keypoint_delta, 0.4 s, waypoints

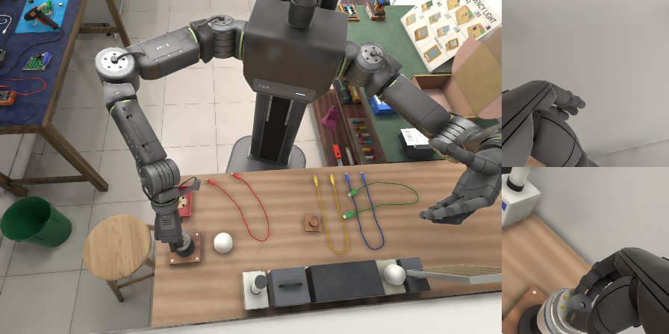R -151 760 194, 0 100 0, 11 0 -99, 16, tips 14 26 104, 19 53 104, 4 55 104, -8 34 49, -18 34 43. L 280 335 171, -99 -10 7, 10 -33 94, 81, tips 13 10 103, 18 -89 104, 3 -89 105, -11 -90 102, -24 -88 86. Base. Camera 898, 5 88 48, 100 -6 0

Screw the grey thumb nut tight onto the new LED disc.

R500501499512500481486499515t501521492i499494498m500492497r500501499l500500500 L500500500
